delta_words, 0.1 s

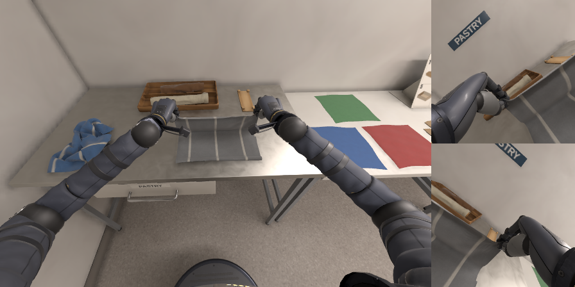R 165 419 531, -10 80 59, -14 -60 79, 0, tips 14 42 124, 21 50 126, 6 49 127, -12 47 122, -27 49 109. L -156 420 517, 6 80 60, -8 60 -80, 0, tips 13 -39 124, 21 -49 125, 5 -50 126, -12 -47 122, -28 -49 109. Base. Head -3 49. Camera 1437, 0 75 66, 100 0 0

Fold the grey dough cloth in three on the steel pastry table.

R right 1 down 15 near 14 tipaway 2t505530486i498481491m499489494r500500500l500500500 L down 16 near 14 tipaway 2t505470486i498518492m500510495l500500500 B500500500
